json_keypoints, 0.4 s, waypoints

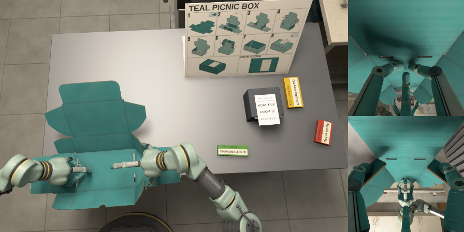R 493 -109 76, -2 73 -68, -88 31 36, 142, tips 0 -86 143, 73 40 144, -66 38 144. L 489 80 21, 2 -47 -88, 85 47 -23, 13, tips 0 14 146, 13 -6 146, -14 -8 147. Base. Camera 419 -253 1016, 25 -1 -97, -5 -100 0
{"right": {"points": [495.6, -197.0, 157.8, 564.2, -134.7, 46.6, 421.7, -84.2, 105.1], "thumb": [0.0, -86.0, 142.9], "index": [73.3, 39.7, 144.1], "middle": [-65.6, 37.5, 144.4]}, "left": {"points": [486.6, 137.0, 126.1, 503.6, 87.9, 16.7, 475.1, 72.2, 24.4], "thumb": [0.0, 14.2, 145.8], "index": [12.8, -5.9, 145.8], "middle": [-14.0, -7.6, 146.6]}, "base": [0.0, 0.0, 0.000]}

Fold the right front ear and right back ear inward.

{"right": {"points": [493.4, -131.0, 149.5, 560.5, -67.9, 39.0, 420.9, -18.7, 96.4], "thumb": [0.0, -82.7, 143.7], "index": [68.6, 39.2, 146.3], "middle": [-67.6, 38.6, 144.2]}, "left": {"points": [487.9, 137.7, 116.9, 513.4, 94.2, 4.5, 466.4, 68.3, 17.5], "thumb": [0.0, 32.2, 151.5], "index": [25.8, -9.9, 149.8], "middle": [-14.3, -7.9, 146.8]}, "base": [0.1, 0.0, 0.000]}
